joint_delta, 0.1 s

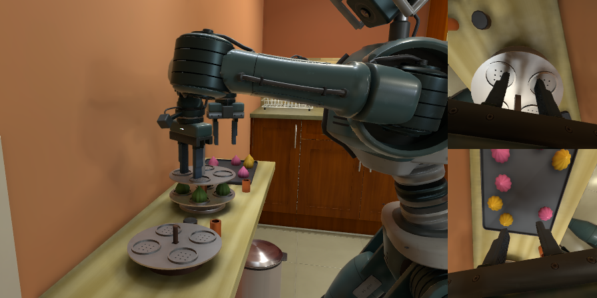R joints 104 53 -102 104 -81 88 -65, 453 -243 982, 0 0 -100, -90 -44 0, 46. L joints 99 19 -100 90 -81 82 -54, 469 33 957, 1 -2 -100, 83 -56 2, 43. Torso joints 378. Base. Camera 188 800 1188, 24 -95 -21, -97 -25 1

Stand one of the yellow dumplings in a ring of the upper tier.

L502499502499502502500500 B500500500
